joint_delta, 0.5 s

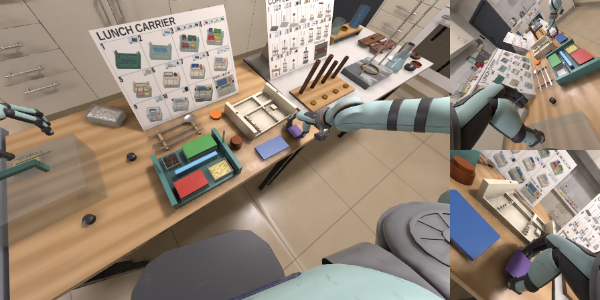R joints 68 101 -91 113 62 -19 46, 466 -412 15, 0 0 -100, 97 24 0, 45, tips 13 9 105, 18 67 105, 3 67 106. L joints 88 106 -70 125 127 -55 3, 450 276 213, 0 0 -100, -67 74 0, 57, tips 13 -4 105, 18 -74 105, 4 -74 105. Torso joints 169. Base. Camera 180 -23 507, 47 -19 -86, -28 -96 6

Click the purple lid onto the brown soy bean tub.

R500500500500500499500483t501522497i499487498m501493498 L500500500500500500500499t500500500i500500500m500500500 B500500500
